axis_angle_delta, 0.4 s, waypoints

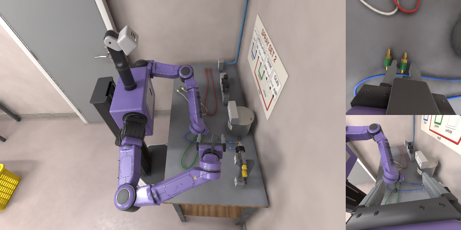R 436 -286 330, 16 89 -42, 99 -16 5, 94. L 433 -41 19, 23 42 -88, 88 -48 0, 34. Base. Camera 341 -735 1080, -8 63 -77, 99 -2 -12

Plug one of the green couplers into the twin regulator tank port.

right position: 0.0 0.0 0.0
left position: 0.0 0.0 0.0; gripper: 0.0
base: 0.0 0.0 0.0
